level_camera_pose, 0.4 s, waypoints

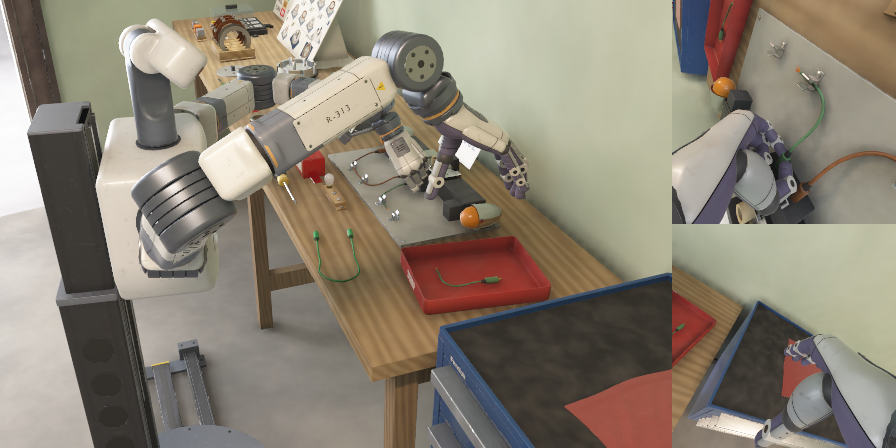R 183 483 922, 0 100 0, 99 0 17, 96, tips 15 -12 123, 21 106 124, 4 106 125, -13 107 122, -28 104 102. L 176 827 1601, 38 86 35, -31 -24 92, 0, tips 18 -36 106, 19 -57 109, 7 -44 67, -10 -40 59, -21 -39 53. Base. Camera 839, -1 50 86, 100 2 0
R546621481500600500599500517096t500500500i500500500m500500500r500500500l500500500 L544707650538586535469476592000t500500500i500500500m500500500r500500500l500500500 B500500500

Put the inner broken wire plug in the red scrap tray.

R546620481 L542706650538586535469476592001t503478485i505523482m500500497r500499498l500499498
